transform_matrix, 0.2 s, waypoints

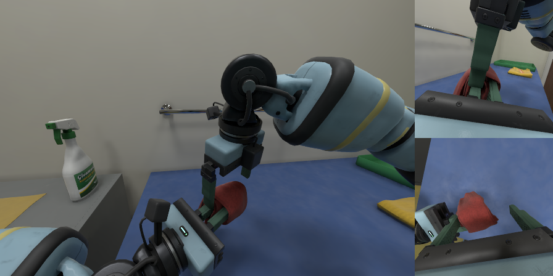R 525 -97 183, 20 1 -98, 56 -82 11, 110. L 506 -89 156, 56 -82 12, -81 -57 -17, 12. Base. Head -8 18. Camera 265 -13 375, 94 -13 -31, -14 -99 0
right matrix: 0.803 0.560 0.204 0.525 0.570 -0.822 0.013 -0.097 0.175 0.106 -0.979 0.183; gripper: 0.110
left matrix: -0.205 -0.806 0.556 0.506 0.002 -0.568 -0.823 -0.089 0.979 -0.168 0.118 0.156; gripper: 0.012
base: 0.000 0.000 0.000
head: -0.140 0.315

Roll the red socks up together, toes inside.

right matrix: 0.803 0.556 0.212 0.526 0.569 -0.822 0.000 -0.099 0.174 0.120 -0.977 0.181
left matrix: -0.207 -0.804 0.557 0.503 -0.001 -0.569 -0.822 -0.085 0.978 -0.171 0.117 0.157
